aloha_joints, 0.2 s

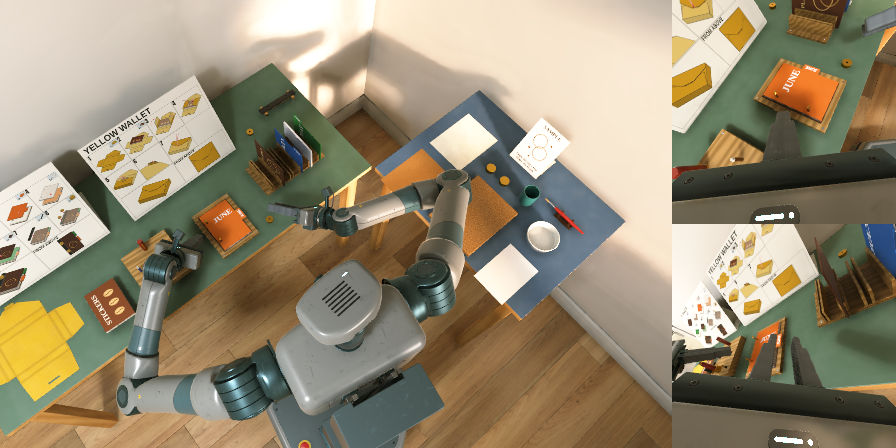R joints 52 46 -88 127 -8 -46 -55, 585 -52 88, 72 57 -39, 13 -66 -74, 26. L joints 24 41 -24 121 -126 77 -1, 600 206 81, 47 -45 -76, -69 -72 -1, 0. Torso joints 694. Base. Camera -106 152 1628, 33 -21 -92, -48 -88 3
[0.425, 0.719, -0.423, 2.116, -2.196, 1.351, -0.014, 0.00, 0.906, 0.811, -1.528, 2.222, -0.135, -0.796, -0.957, 0.20, 0.694, 0.000, 0.000, 0.000]

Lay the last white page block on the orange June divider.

[0.426, 0.719, -0.423, 2.117, -2.195, 1.352, -0.014, 0.00, 1.062, 0.876, -1.631, 2.229, -0.018, -0.840, -1.100, 0.20, 0.694, 0.000, 0.000, 0.000]
